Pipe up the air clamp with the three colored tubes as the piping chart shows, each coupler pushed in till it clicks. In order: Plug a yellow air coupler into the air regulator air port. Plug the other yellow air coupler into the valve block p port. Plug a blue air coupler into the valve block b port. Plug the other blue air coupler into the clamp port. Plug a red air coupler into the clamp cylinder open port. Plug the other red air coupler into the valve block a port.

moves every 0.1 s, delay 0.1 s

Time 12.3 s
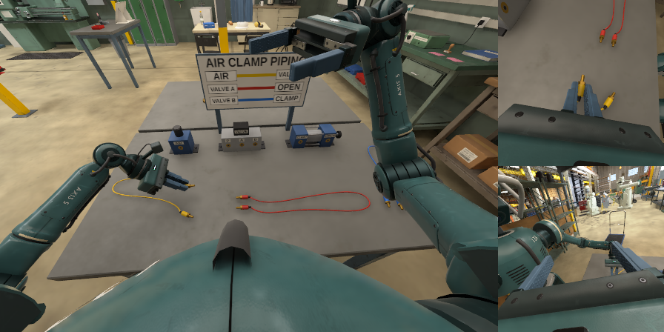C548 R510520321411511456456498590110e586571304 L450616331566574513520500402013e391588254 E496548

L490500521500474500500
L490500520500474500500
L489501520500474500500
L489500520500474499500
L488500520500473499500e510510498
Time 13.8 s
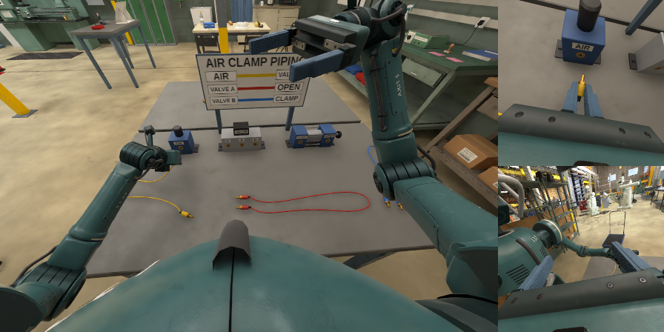C548 R510521321411511456456498590110e586572304 L432618364499574567600499502013e409600260 E496548

L498501511500499501500
L500501505e498497505
L500501503e495496502
L500500501e493495501
Le494496500
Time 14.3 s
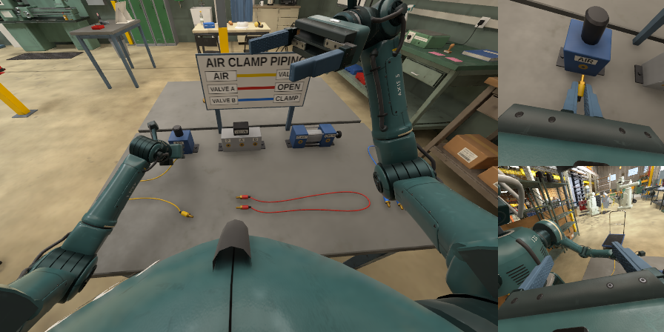C548 R510520321411511456456498590110e586571304 L430619370496575567600500506013e410598265 E496548

hold
L500500500
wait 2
L500500501
L499501503499499500500
L499501504497499499500
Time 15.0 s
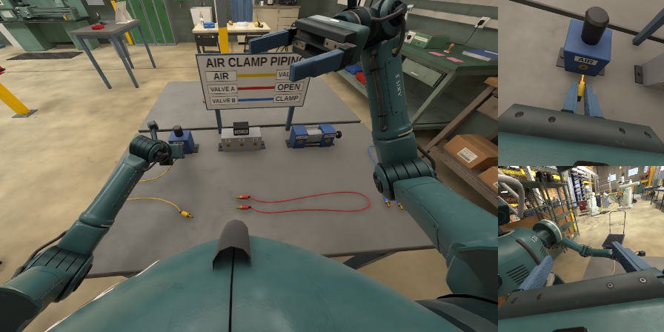C548 R510520321411511456456498590110e586571304 L430618370496575567600500506013e409597265 E496548

L499502505497499499500
L499501505497500500500
L499501505e498494508
L500501505498500500500e496492507
L499501505e496492507
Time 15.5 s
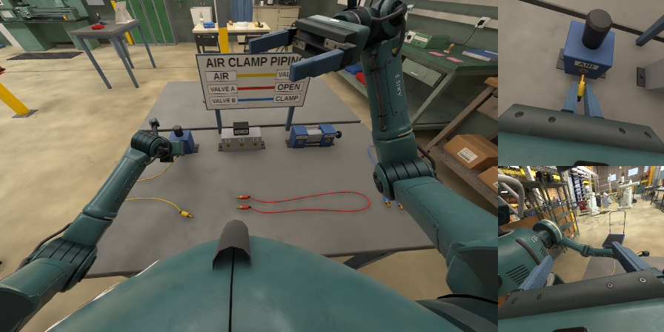C548 R510520321411511456456498590110e586571304 L430619372495578563600500507013e410595269 E496548

L499500506e497494506
L499500506
L500500506
L500500505
L499500506
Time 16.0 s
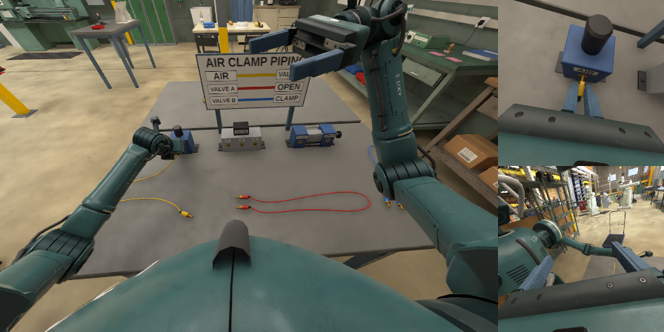C548 R510520321411511456456498590110e586571304 L430619375496578562600500508013e409592272 E496548

L499500507
L499500508
L499500508
L499500509
L499499510e500495506
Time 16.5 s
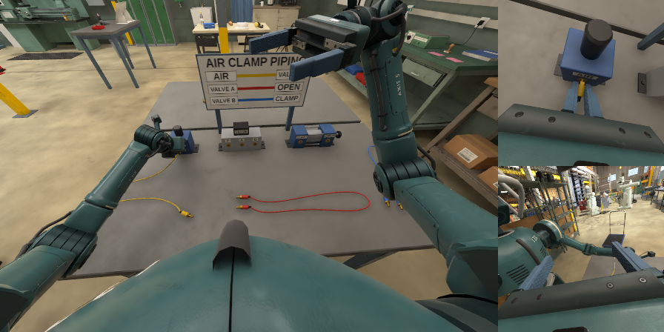C548 R510520321411511456456498590110e586571304 L429619378496579561600499507013e410591274 E496548

L499499510e499494505
Le499497503
L499499505
L500499503e496498499
L500499500e494497498
